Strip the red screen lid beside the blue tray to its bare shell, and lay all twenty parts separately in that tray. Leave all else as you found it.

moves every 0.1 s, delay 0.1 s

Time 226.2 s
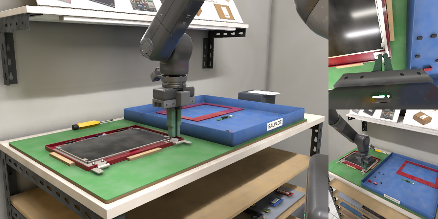C512 R505558456500600500576500565006e531424408

hold
hold
hold
hold
R507494502500509500500
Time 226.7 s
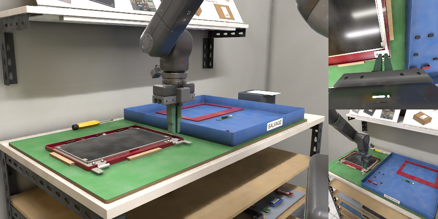C512 R505557456500600500576500565006e531424407

R515488506500521500500
R523484510500532500500
R529483512500541500500
R533486513500545500500
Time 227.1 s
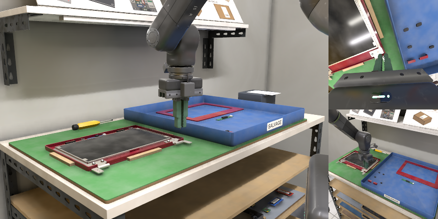C512 R512552459500600500595500532006e538420408

R534490514500545499500
R532498513500545499500
R528507510500544500500
R522518505501536500500
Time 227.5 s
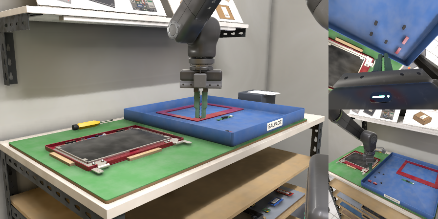C512 R527550465500600500593500464006e545419411

R516525501501525500500
R509524498500513500500
R504518497500504500500
R502511497
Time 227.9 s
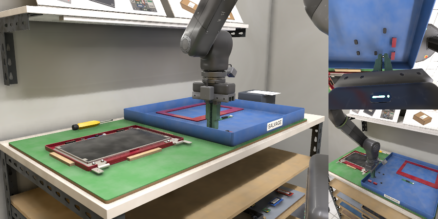C512 R532560466500600500577500436006e544424418

R501504498500500500510
R500501499500500500507
hold
hold
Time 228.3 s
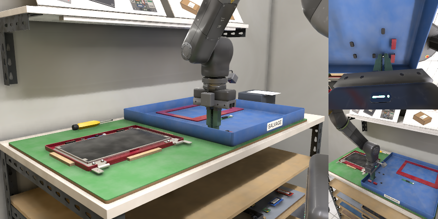C512 R533562466500600500577500436006e544424418

hold
hold
hold
hold
R499490499
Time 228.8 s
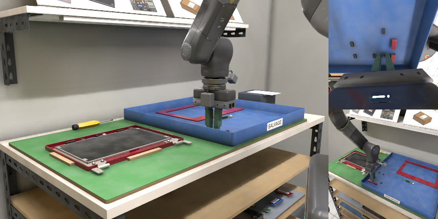C512 R533562466500600500577500436013e543424418

R497481499500502500500
R491476497500510500500
R484475495500520500500
R476481490500532500500
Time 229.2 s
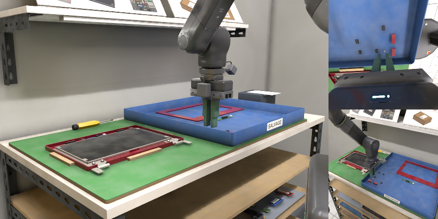C512 R528553465500600500566500425013e545420412

R469490485500541500500
R465501482500544500500
R463509481500545500500
R464514481500546500500
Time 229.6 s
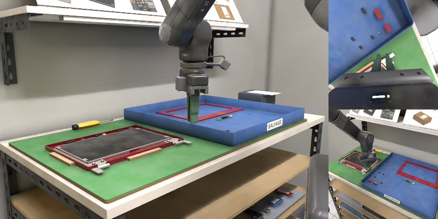C512 R513552458500600500506500400013e537420407

R468515483501545500500
R475514486501536501500
R483511489500526501500
R491506494500514500500
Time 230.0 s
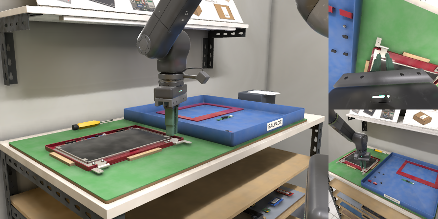C512 R501559452500600500453500412013e529424406

R498501498500504500500
hold
hold
R500500499
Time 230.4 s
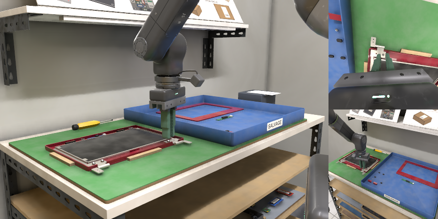C512 R501559452500600500449500414013e528425406

hold
hold
R500500500
hold
hold
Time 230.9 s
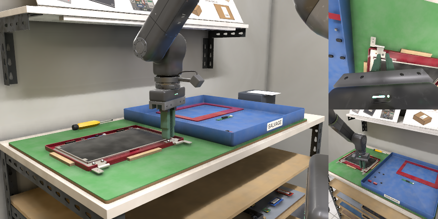C512 R500560452500600500450500414013e528425406

R501499499
hold
R501502499
R501506500
R501507500
R501505499
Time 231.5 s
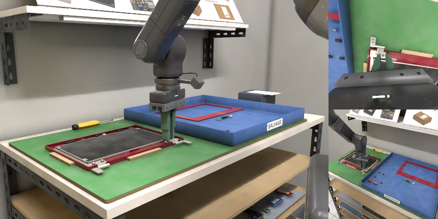C512 R501561452500600500450500414013e527426407

hold
hold
R500499499500500500487
hold
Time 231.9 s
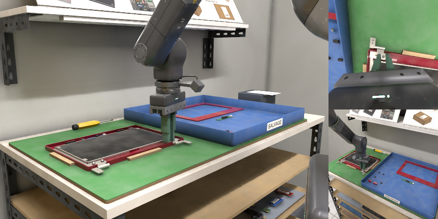C512 R501562452500600500450500414013e526427407

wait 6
R501499499
hold
hold
R501499499500476500500
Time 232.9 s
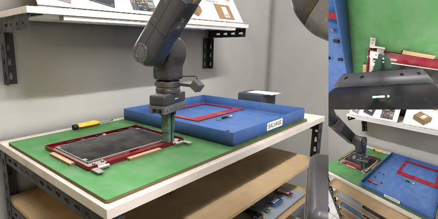C512 R501562452500600500450500414006e526427407

R501499499500451500500
R501499499500443500500
R501499499500442500500
R501499499500442500500
